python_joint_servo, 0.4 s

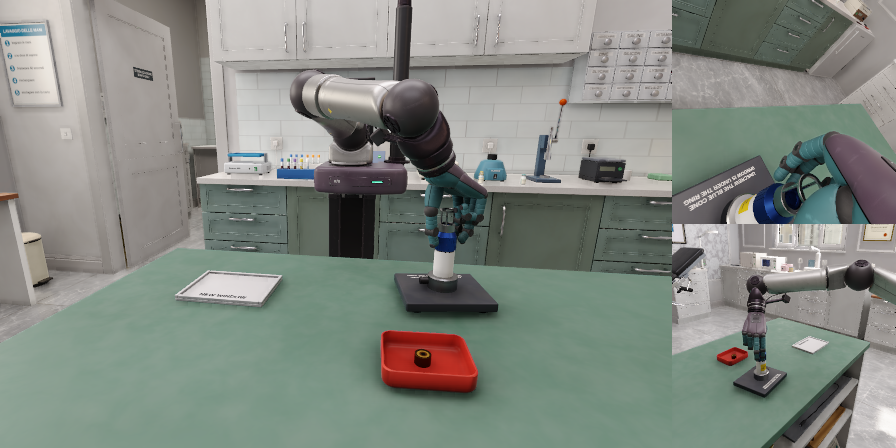R joints 10 77 67 47 -28 87 -99, 607 211 956, 0 0 -100, -62 79 0, 44, tips 15 18 124, 24 76 126, 6 76 126, -10 40 66, -22 39 59. Torso joints 718. Camera 1222 89 1131, -96 -11 -25, -11 99 1
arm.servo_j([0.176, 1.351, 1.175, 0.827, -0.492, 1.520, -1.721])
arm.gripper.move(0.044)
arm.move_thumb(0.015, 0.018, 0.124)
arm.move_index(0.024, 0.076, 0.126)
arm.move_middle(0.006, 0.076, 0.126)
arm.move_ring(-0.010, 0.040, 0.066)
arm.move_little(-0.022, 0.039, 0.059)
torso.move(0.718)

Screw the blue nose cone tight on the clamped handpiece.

arm.servo_j([0.176, 1.350, 1.175, 0.828, -0.493, 1.519, -1.719])
arm.gripper.move(0.016)
arm.move_thumb(0.015, 0.031, 0.123)
arm.move_index(0.023, 0.066, 0.125)
arm.move_middle(0.006, 0.064, 0.124)
arm.move_ring(-0.010, 0.040, 0.065)
